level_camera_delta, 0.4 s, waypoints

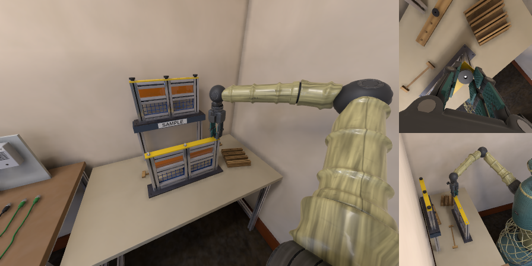R 96 394 670, 2 100 0, 77 -2 -64, 29. Base. Head -31 30. Camera 678, 0 50 87, 100 0 0

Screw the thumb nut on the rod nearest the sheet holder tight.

R500500500500597500491 B500500500
